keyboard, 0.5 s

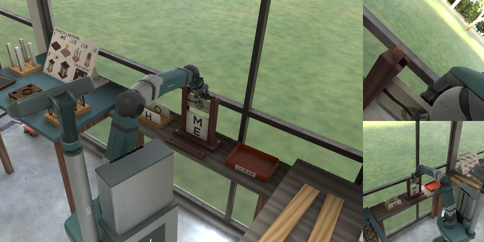R 114 890 1363, 0 100 0, 60 0 80, 8, tips 14 37 125, 21 60 126, 3 60 125. Base. Camera 1118, 2 59 80, 100 -3 0

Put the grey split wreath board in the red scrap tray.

> r87 s1 x8
